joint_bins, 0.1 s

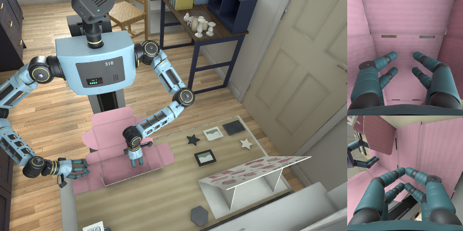R joints 14 65 -42 103 -70 56 -84, 381 -184 50, -1 76 -66, 1 -66 -76, 0, tips 18 -6 131, 19 7 130, -19 5 130, -19 -8 130. L joints 58 28 -85 101 -120 86 74, 401 55 36, 0 0 -100, 100 1 0, 29, tips 19 23 131, 19 -23 131, -19 -23 131, -19 23 131. Torso joints 678. Base. Camera 934 -27 1051, -57 29 -77, 36 93 8

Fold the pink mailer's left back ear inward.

127 129 128 128 130 127 126 0 128 128 128 128 128 128 128 128 128 128 128 128 126 131 127 136 126 129 134 67 128 128 128 128 128 128 128 128 128 128 128 128 128 128 128 128
